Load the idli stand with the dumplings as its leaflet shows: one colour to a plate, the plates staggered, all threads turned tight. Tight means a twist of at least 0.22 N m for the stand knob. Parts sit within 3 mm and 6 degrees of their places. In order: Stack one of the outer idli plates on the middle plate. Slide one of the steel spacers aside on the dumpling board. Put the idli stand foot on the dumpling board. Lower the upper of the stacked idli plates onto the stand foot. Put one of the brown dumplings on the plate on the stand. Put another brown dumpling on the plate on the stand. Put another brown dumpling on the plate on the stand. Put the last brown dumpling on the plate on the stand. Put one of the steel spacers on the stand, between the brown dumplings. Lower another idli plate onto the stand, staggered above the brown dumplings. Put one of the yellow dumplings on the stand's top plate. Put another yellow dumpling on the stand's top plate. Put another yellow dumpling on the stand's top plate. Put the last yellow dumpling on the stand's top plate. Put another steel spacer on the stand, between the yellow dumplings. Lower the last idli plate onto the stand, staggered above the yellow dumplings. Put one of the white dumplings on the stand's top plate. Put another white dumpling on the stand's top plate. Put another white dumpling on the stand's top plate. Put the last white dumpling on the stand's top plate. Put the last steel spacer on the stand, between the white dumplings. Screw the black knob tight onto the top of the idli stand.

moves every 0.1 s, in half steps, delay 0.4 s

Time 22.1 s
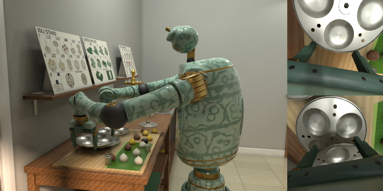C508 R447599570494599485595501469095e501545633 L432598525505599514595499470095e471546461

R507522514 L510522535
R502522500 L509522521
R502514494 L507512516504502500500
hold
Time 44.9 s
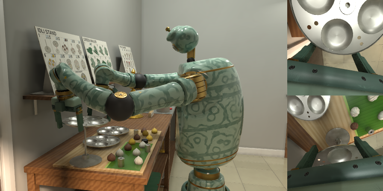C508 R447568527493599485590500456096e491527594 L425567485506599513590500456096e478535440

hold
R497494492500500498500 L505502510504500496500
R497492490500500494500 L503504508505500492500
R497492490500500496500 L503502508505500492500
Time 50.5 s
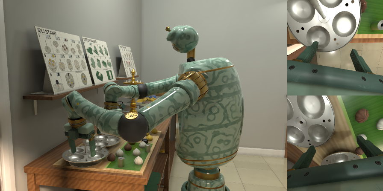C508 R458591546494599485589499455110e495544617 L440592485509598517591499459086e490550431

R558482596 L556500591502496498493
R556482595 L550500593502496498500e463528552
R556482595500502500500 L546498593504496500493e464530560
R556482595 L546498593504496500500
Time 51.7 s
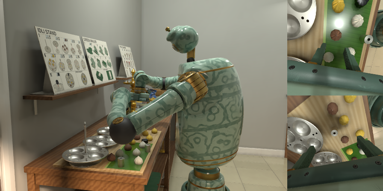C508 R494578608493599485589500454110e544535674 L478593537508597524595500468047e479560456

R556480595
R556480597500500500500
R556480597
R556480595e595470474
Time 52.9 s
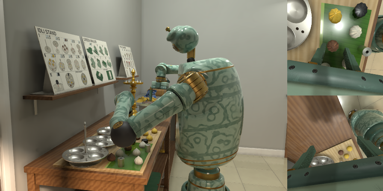C508 R527567665492599485588500453110e604514670 L480597541508597524595500468047e480564458

L494536504
L494542504
L498534502502500500487
L500522500
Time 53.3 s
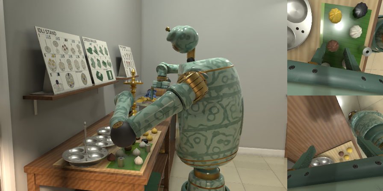C508 R528567665492599485588500453110e605514670 L480598541508597524595500468047e480564458

hold
L500506498
hold
hold
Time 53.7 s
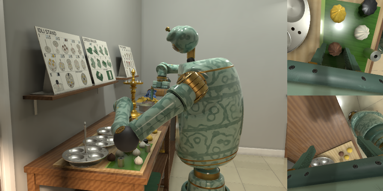C508 R528567665492599485588500453110e605514670 L479606542508597525595500468035e483569458

hold
hold
hold
L502500500
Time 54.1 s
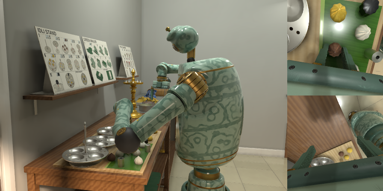C508 R528567665492599485588500453110e605514670 L479606542508596525595500468034e484569458

L502496500
L502490500
L500478498
L500456498
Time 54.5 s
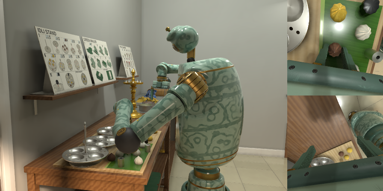C508 R528567665492599485588500453110e604514670 L479606542508596525595500468034e484569458

L497438490
L485440457e490458465
L475454421e512462429
L470470400e530466410
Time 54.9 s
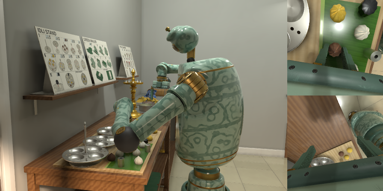C508 R528567665492599485588500453110e604514670 L479603541508597525595500469034e481566458

L467482392e542470407
L465488392
L465490392
L459488394
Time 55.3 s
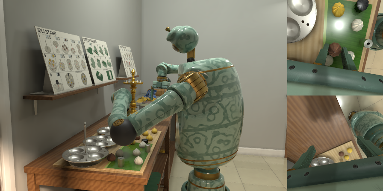C508 R528567665492599485588500453110e605514670 L476592531508596525595500469034e483558446

L450488401
L433488416
L416488433
L402488464
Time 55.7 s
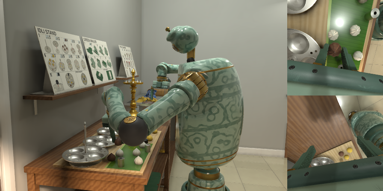C508 R528567665492599485588500453110e605514670 L468589508508596525595500468034e493550428

L393490491
L390498511
L397510517
L427530515e464526560
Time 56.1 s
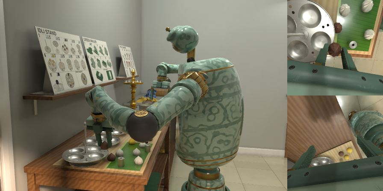C508 R528567665492599485588500453110e605514670 L453586492509596525595500468034e494547426

L460546509
L486538505
hold
hold
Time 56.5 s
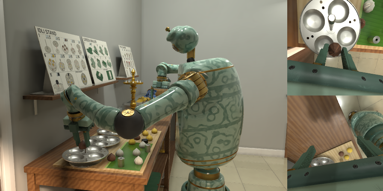C508 R528567665492599485588500453110e604514670 L431587493509596525595499468034e483550439

hold
hold
hold
L498512500
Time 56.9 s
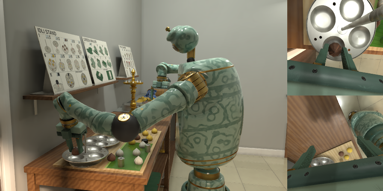C508 R528567665492599485588500453110e604514670 L428593494509596525595500468034e483553441

L498526500
L498530498
L500524498500500500507
L500514500
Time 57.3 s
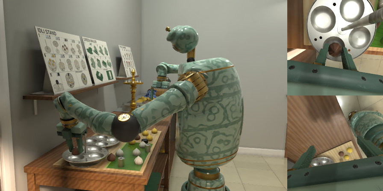C508 R528567665492599485588500453110e605514670 L428594494508597525595500468034e483553442

L502500502
L502470500
L508446497
L537444490496500502500
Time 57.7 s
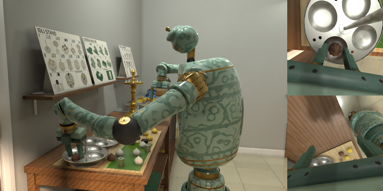C508 R528567665492599485588500453110e604514670 L428599494508597525595500468041e484556443

L573458483494500502500
L595478478494500500500
L605496481496500500503
L604508501496500500500
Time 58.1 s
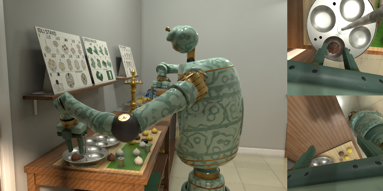C508 R528567665492599485588500453110e605514670 L431591493507597524595501469041e484552439

L602510526494500498500
L588508557494500498500
L569506578494500500500
L552504593e454528557
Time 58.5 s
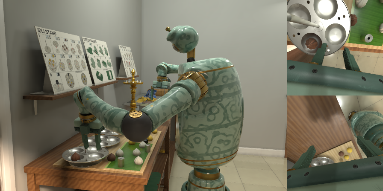C508 R528567665492599485588500453110e604514670 L451589491505598520595502469044e495548426

L542502599496500500500e445528574
L537502602496500500500e441522586
L535502602496502500500e444514592
L535502602496502500500e448510597
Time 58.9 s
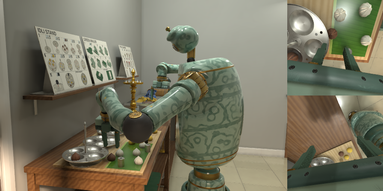C508 R528567665492599485588500453110e604514670 L466590506505599516595501469044e490551431

L535500602496500502500e454506603
L535502602496500502500
L535502602496500502500
L534502600
